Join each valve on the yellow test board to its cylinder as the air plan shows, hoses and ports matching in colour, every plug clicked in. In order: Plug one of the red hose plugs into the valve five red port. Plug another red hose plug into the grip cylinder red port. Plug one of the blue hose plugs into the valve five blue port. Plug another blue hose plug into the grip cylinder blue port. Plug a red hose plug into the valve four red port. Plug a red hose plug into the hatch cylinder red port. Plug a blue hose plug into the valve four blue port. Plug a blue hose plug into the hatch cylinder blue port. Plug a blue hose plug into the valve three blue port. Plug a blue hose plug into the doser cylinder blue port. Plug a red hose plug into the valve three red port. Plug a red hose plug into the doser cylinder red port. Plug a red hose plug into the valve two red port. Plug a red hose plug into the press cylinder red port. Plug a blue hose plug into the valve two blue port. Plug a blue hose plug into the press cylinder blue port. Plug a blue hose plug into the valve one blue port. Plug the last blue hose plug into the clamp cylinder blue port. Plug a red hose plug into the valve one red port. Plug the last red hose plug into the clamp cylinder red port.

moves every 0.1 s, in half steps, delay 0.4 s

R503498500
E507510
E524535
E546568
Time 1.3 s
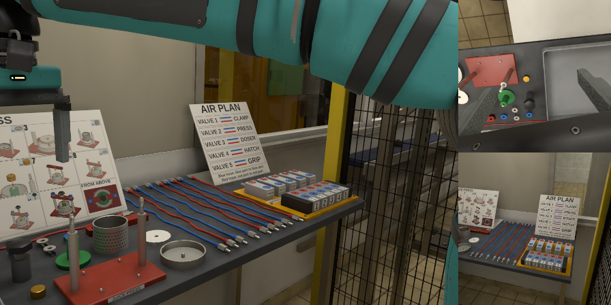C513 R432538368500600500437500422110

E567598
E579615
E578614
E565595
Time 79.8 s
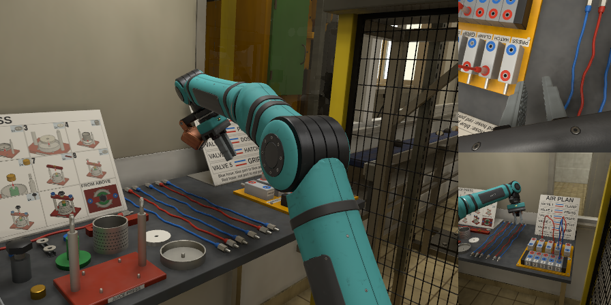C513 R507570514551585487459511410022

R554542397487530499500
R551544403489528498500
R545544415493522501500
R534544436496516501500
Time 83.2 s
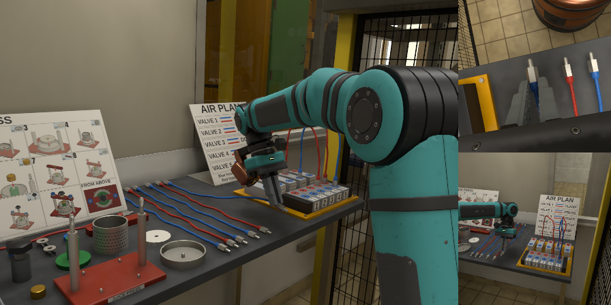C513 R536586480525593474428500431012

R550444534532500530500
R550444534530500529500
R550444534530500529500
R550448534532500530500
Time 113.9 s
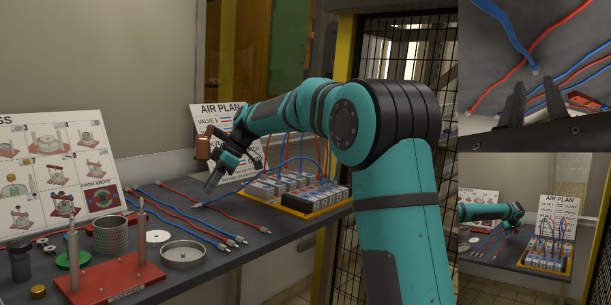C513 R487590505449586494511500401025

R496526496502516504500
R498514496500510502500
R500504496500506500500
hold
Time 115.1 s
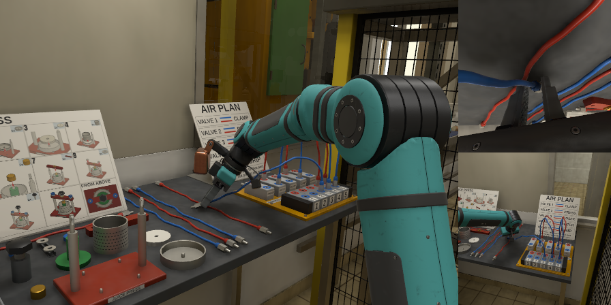C513 R485600504445584503494500400012

hold
R500474498500500498500
R500452498500500496500
R504428496501500488500
R508416496501502482500
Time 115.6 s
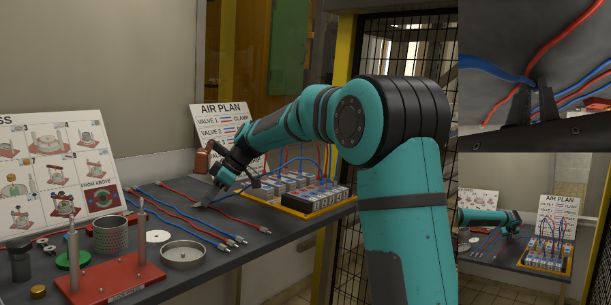C513 R485600504445584503494500400012

R512406497498502474500
R514400497498502470500
R514398497498502468500
R514398495498502468500
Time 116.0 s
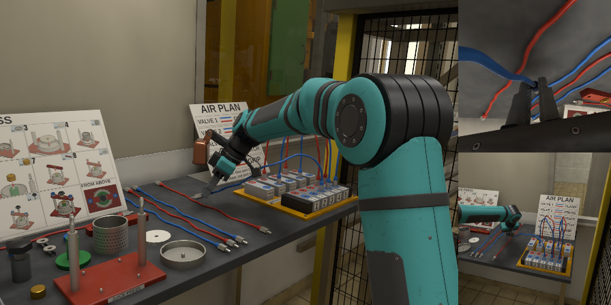C513 R486589504451587503493500400011

R514408497498502470500
R510422497498502476500
R506436498499502484500
R504448496499500492500
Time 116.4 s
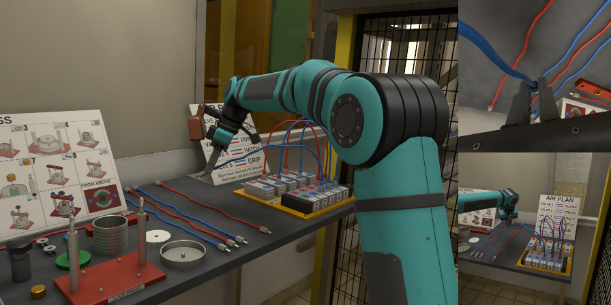C513 R489570504469595503492500400011

R502468496500500496500
hold
hold
hold
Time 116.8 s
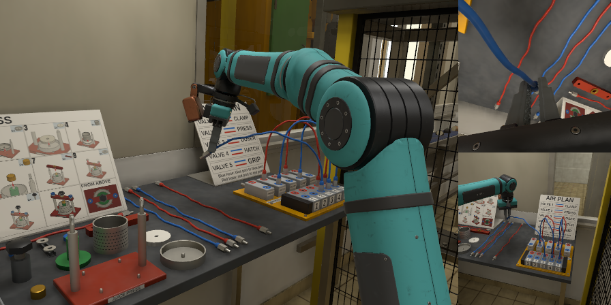C513 R490558504480598502491500400012

hold
B500499500
B502492500
B504478500
B507463500
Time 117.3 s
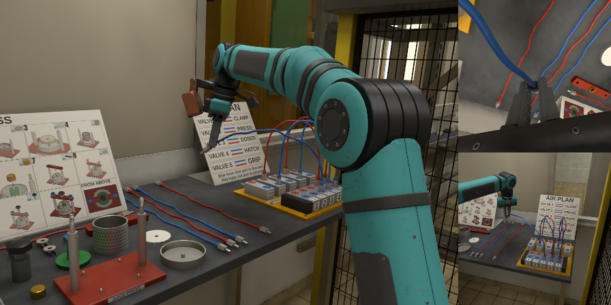C513 R490557504481598502491500400012

B509452500
B511446500
R502496498 B511445501
B510449501
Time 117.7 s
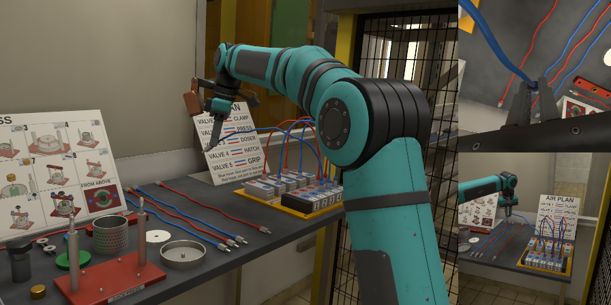C513 R493556509481598502491500400012

B508459500
B505472500
B502487500
hold
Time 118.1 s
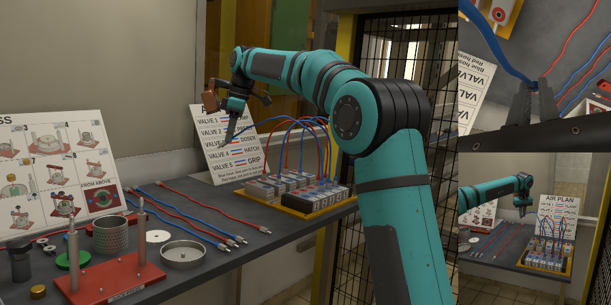C513 R504557530481598502491500400012

R500496496502500500500
hold
hold
hold
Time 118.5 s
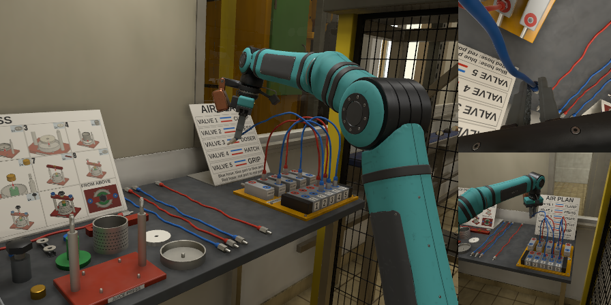C513 R508557539481598502491500400012

hold
R513480511500500498500
R526464526
R544452544499502494500
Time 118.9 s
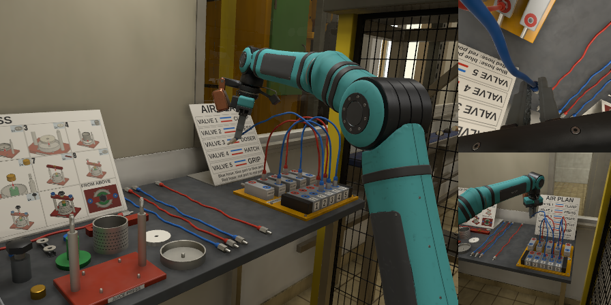C513 R508557539481598502491501400012

R555450555499504488500
R568458566498504480500
R578472575495506474500
R587484580495508468500
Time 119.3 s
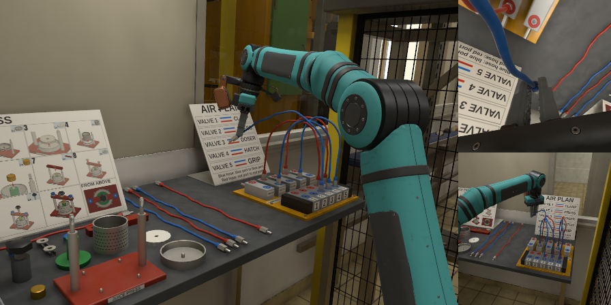C513 R511553542482598502491500400012

R588492581496508466500
R589496579504508465500
R585502577509506466500
R575524567509506466500
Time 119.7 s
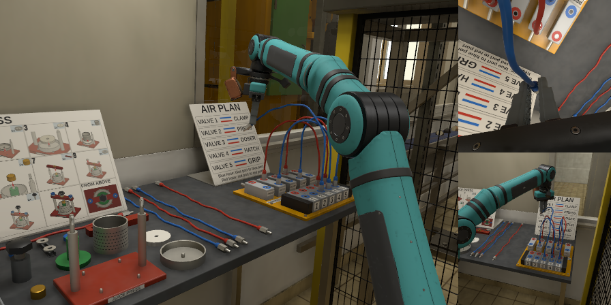C513 R524546555494600501488500401011

R562550555504506465500
R545574539494508465500
R534584520487510464500
R538584499483512464500
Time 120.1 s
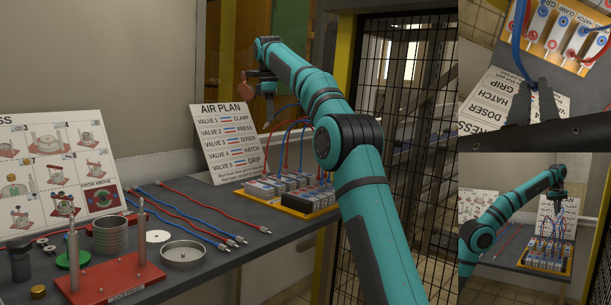C513 R540546570515599502484505401011

R551574478485512464500
R570556456488512466500
R581542443494510466500
R582530442496508470500
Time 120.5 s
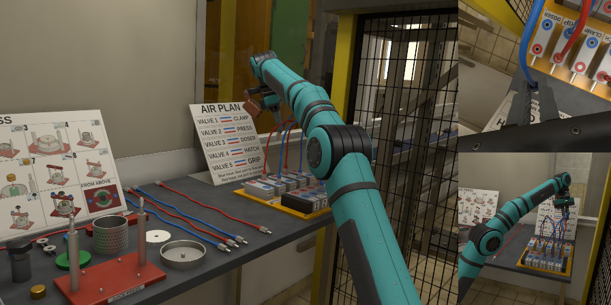C513 R549560578536593497479505402011

R572524447497504476500
R557522459497502482500
R543518469499502488500
R523510481
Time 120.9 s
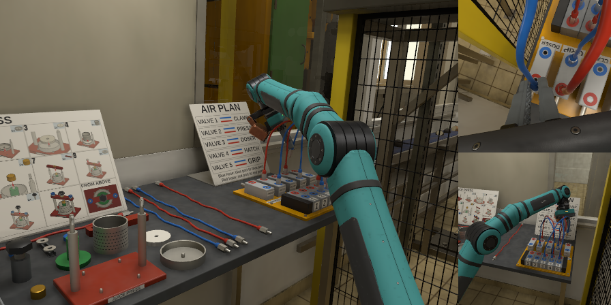C513 R562571570555582487473503404011

hold
R503498495
hold
R501496498
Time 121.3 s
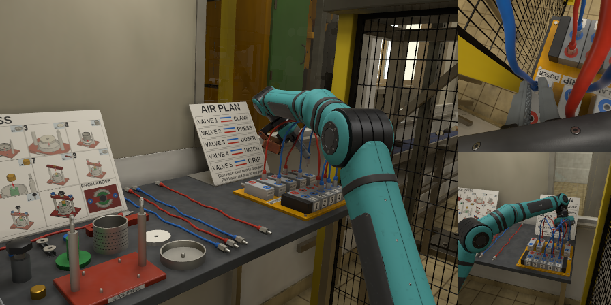C513 R572576563564575485471505404011

R499498498
R501512498498500501500
R503528497496500501500
R503526497
R501516498
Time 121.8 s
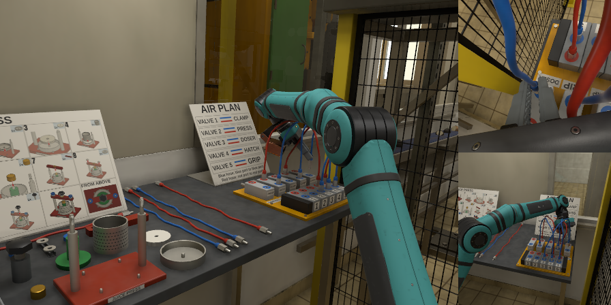C513 R573576563564575485471505404011

R499510496500500500500
R499512498
R499510498
hold
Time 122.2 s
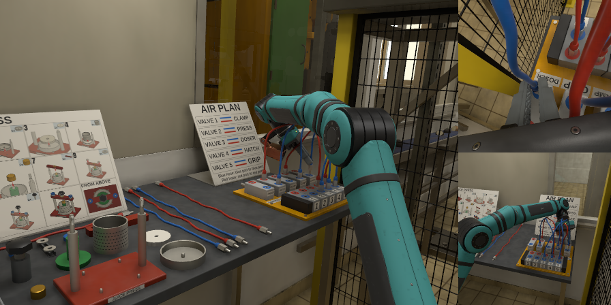C513 R573581563564575483471503404011

hold
hold
R499506498499500498500
R499512498
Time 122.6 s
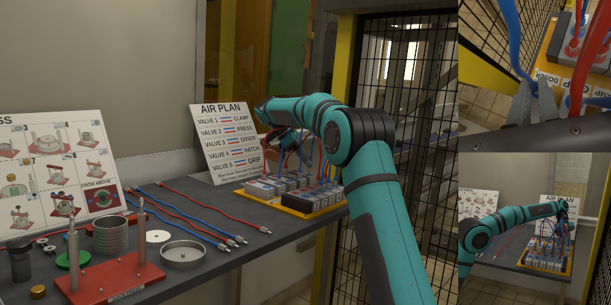C513 R573583563564575483471503404012

R499518498499500498500
R502522499
R502524499
R502526499
R502524499
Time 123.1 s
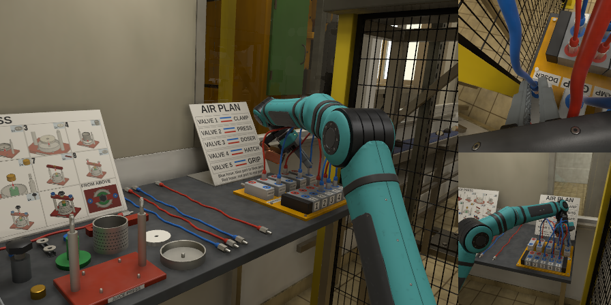C513 R573584563565574482471503404012

R502514499
R502504499
R501494498
R501492498
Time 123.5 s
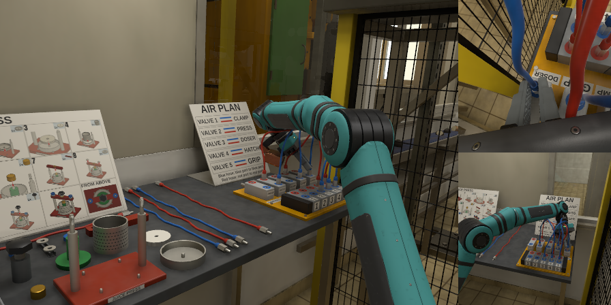C513 R573586563565574482471503404012

hold
hold
R501496496500500500500
hold
hold
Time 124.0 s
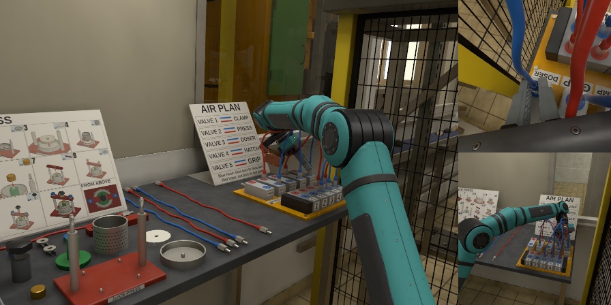C513 R573586563565574482471502404012

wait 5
R501496498500500500510
R501496498500500500507
hold
hold
hold
